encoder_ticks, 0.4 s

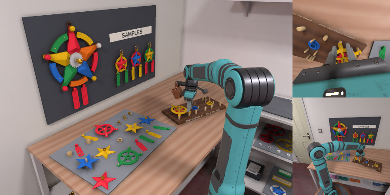R joints 60 -7 117 0 70 -59, 310 -440 71, 0 0 -100, 2 100 0, 29. Camera 85 719 708, 36 -82 -44, -92 -39 -1
2735,1966,3374,2049,2850,1372,29

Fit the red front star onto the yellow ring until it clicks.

2635,1896,3404,2047,2891,1537,29
